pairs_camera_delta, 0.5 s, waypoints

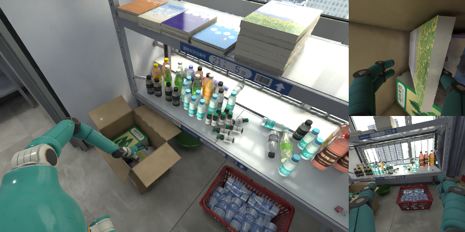R 59 562 447, 58 -57 59, 81 48 -34, 126, tips 0 -75 146, 12 74 147, -12 74 147. L -219 251 1302, 49 16 86, -55 82 16, 88, tips 0 71 144, 12 -34 147, -12 -34 147. Base. Camera 1477, -2 -67 -74

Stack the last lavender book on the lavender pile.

R: position x=+0 y=+0 z=+0 | L: position x=+8 y=-9 z=+2 rotation rx=+0.5 ry=+0.5 rz=-0.4 grip=-65 thumb thumb_x=+0 thumb_y=-46 thumb_z=+0 index index_x=+0 index_y=+20 index_z=-5 middle middle_x=+0 middle_y=+20 middle_z=-5 | base forward=+0 left=+0 turn_left=+0.0
